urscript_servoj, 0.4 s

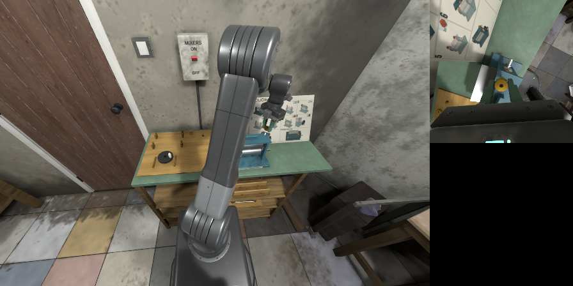R joints 32 34 75 0 72 -150, 471 -331 221, 0 0 -100, -88 -47 0, 28. Torso joints 459. Base. Head -5 44. Camera -87 -9 684, 71 -7 -70, -9 -100 0
servoj([0.5545, 0.5858, 1.3046, -0.0005, 1.2515, -2.6175])
rq_move(191)
set_torso([0.459])
set_base([0.000, 0.000, 0.0000])
set_head([-0.0922, 0.7755])

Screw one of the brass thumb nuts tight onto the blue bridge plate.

servoj([0.5552, 0.5952, 1.3197, -0.0023, 1.2229, -2.6234])
rq_move(255)
set_base([0.000, 0.000, -0.0001])
